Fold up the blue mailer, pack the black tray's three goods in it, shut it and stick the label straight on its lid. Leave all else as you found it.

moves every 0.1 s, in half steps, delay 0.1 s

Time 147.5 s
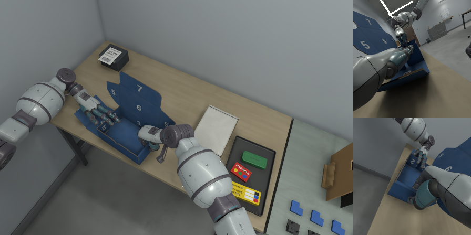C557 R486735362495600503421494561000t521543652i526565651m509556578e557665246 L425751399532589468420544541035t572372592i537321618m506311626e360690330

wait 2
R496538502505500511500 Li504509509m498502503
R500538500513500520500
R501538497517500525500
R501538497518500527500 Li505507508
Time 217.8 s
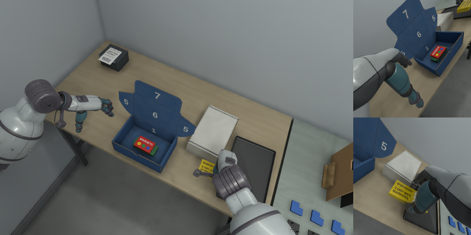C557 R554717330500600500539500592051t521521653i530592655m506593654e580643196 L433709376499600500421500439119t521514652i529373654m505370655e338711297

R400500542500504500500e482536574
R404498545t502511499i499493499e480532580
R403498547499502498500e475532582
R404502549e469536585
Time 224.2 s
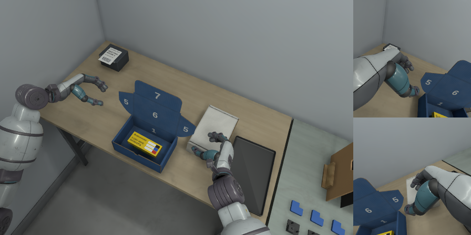C557 R541701350450559563578500562066t522515653i530601655m506601654e572662187 L436700402581559497497500400060t521482653i530402654m506401655e359722281

R497504529499500498500t500503500i500498500m500498500 L523504515501500502500t500498500i500502500m500503499
R493508557496500497500t500505500i500495500m500495500 L549508529502500504500t500495500i500505500m500506499e510490533
R485512568t500505500 L562510529500500504500e500486540
R481510559496500497500t500505500i500495500m500495500 L555512519500500504500t500496500i500505500m500505500e501490529
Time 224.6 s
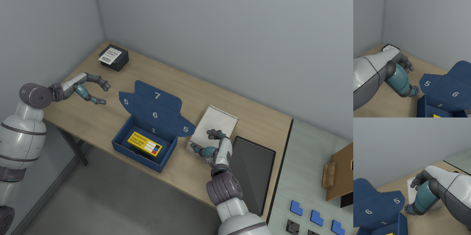C557 R540701355450560563578500562062t522517653i530599655m506599654e571664192 L440700404580560498497500400056t522481653i530404654m506404654e360721284

R469504540t500504500i500495500m500495500 L547504501t500496500i500505500m500504500e516496510
R466498526t500504500i500495500m500495500 L541500488i500505500m500504500
R464498518t500503500i500494500m500495500 L539498480t500496500i500505500m500504500
R467500519t500504500i500494500m500495500 L537500484t500496500i500505500m500504500e505502497
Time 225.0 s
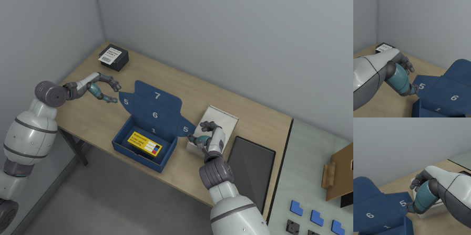C557 R535703365451561562578500562050t522522653i530593655m506593654e569668202 L450702406579562497497500400045t522476653i530410654m506410654e362720287

R478502514t500504500i500494500m500495500 L524502490t500496500i500505500m500504500e494500501
R490500507t499504500i500494500m500495500 Lt500496500i500505500m500504500e491498505
Rt499504500i500494500m500495500 Lt500496500i500505500m500504500
Rt500504500i500494500m500495500 Lt500496500i500505500m500504500
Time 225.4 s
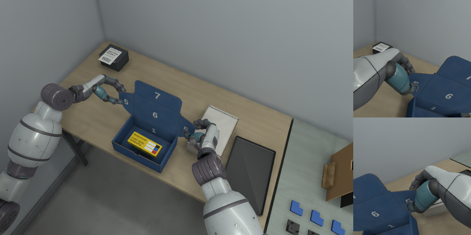C557 R530703367451561562578500562040t522526653i530585655m506587654e567671205 L455702404579562498497500400036t522471653i530416655m506415654e363720287

Rt500504500i500494500m500495500 Lt499496500i500505500m500504500
Rt500505500i500494500m500495500 Lt499496500i500505500m500504500
Rt500505500i500494500m500495500 Lt500496500i500505500m500504500
Rt500505500i500494500m500495500 Lt500496500i500505500m500504500
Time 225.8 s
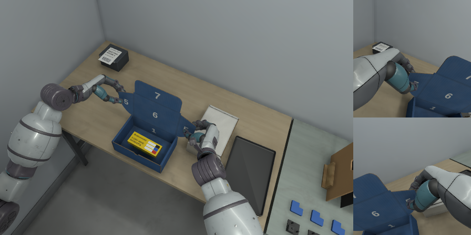C557 R530703367451561562578500562028t521531653i530578655m506581654e567671205 L455702404579562498497500400026t521467653i530422655m506420654e363720287

Rt500505500i500494500m500495500 Lt500495500i500505500m500504500
Rt500505500i500494500m500495500 Lt500495500i500505500m500504500
Rt500505500i500494500m500495500 Lt500495500i500505500m500504500
Rt500505500i500493500m500495500 Lt500495500i500505500m500505500
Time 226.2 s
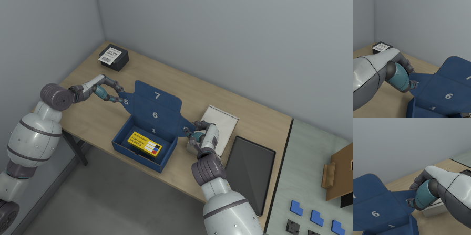C557 R530703367451561562578500562016t522537653i530571655m506575655e567671205 L455702404579561498497500400015t521461653i530428655m506424654e363720287

Rt500505500m500495500 Lt500495500i500506500m500505500
Rt500505500i500497499m500495500 Lt500495500m500505500
Rt500505500m500495500 Lt500495500m500505500
R499500498500502500500t500504499i500495499m500499500 L501500497500496500500t499500500m500502500
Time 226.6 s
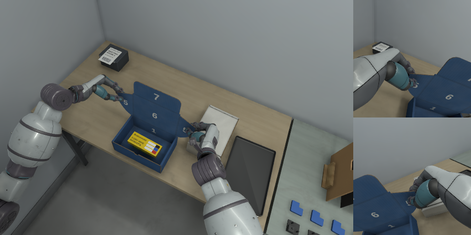C557 R530703367451561562578500562005t522542654i530565655m506569655e567671205 L455702404579562498497500400004t522456653i530434655m506430654e363720287

R491502491500514500500t501510497i499492498m500498498 L498502487499484498500t500493498i500506498m500501499e497510477
R484502481503528501500t501516494i499487495m500496496 L494502476501472497500t501487495i500510496m500503498e493516454
R476504474504538503500t502518494i499486494 L492502466501464497500t502482493i499513495m500505497e496522439
R473504473505540502500i499489495 L493502463502460495500t502483494e510522432
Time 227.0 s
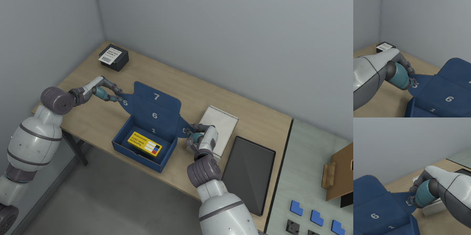C557 R530703365456561566583500555002t521542654i530562655m506566653e564675204 L455702402579561505506500400001t521455653i530436655m506431654e362722283

R469504475504542500500i500493497m500499500 L498504461502460495500t502483494m501506497e519522427
R466504477506540499500 L501504457502462495500e527520426
R460504478507540501500 L505504453502462495500t503483495e533518425
R453504479509536500500 L509504448503464492500e536516425
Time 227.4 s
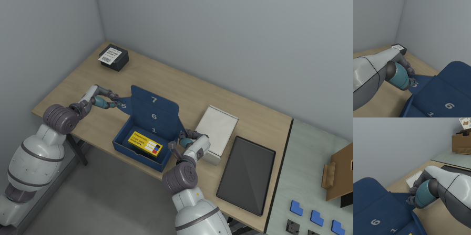C557 R525703360474558577595501531000t521542653i530560654m506565652e554689203 L453702395577558527532500405000t520454652i529437654m506431654e365726269

R446504483509534500500 L519504445503468492500e536512430
R443504489509532500500 L525504447504470494500e537510436
R440502501508528498500 L535504453504472495500e538506451
R439506509506524499500 L542506459504476494500i500514494m500502499e535502462
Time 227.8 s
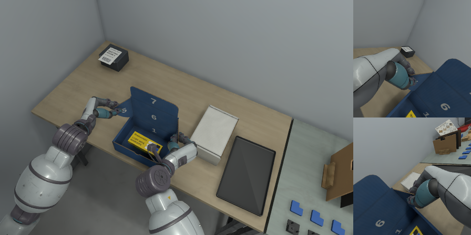C557 R517703356493554584600501508000t522543653i530561654m506564652e540701208 L455702386571554545553500415000t521453653i529435655m506434653e371729255

R443508511509520500500 L542508463505482493500e519502472
R448514504511514499500i499490496 L533516463507486492500e494502476
R454532485514506497500 L512532458510492488500e445502481
R462546470517500498500i498487495 L497544454511500486500t498484494i499517494m500501500e402500489
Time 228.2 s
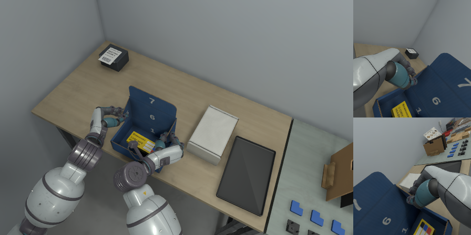C557 R508704357507548587600500492002t524542654i531564655m506564652e527710214 L461703379566548558566500425000t525454654i530431656m506436652e375729249

R470558464518496500500 L487556457511506486500e378496499
R476566467516492501500 L485564465510508488500e380490507
R491568473515490499500 L482566478510510488500e398488498
R502566477512488501500 L482564487506514490500
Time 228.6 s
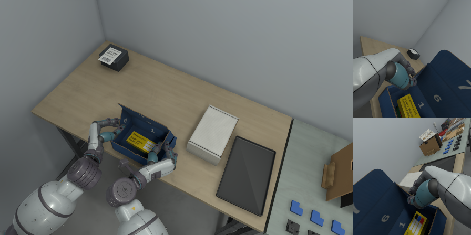C557 R503712349509536593600500490001t521543653i529565655m506564652e524713204 L457711371568536563568501426002t521454653i529430656m506435652e356729246

R504548487505490502500 L488546495504512494500
hold
R497508504 L504504500
hold
